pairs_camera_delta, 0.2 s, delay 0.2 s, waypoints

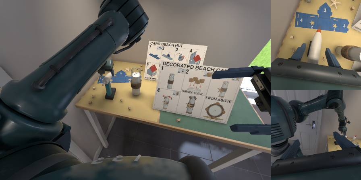R 194 16 226, -98 4 19, 6 -87 50, 110. L -176 -101 679, 3 37 93, 100 5 -6, 64. Base. Camera 565, 0 -73 -69

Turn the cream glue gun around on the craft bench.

R: position x=+0 y=+1 z=+1 | L: position x=+0 y=+30 z=+23 rotation rx=+0.1 ry=+0.1 rz=-0.2 grip=-4
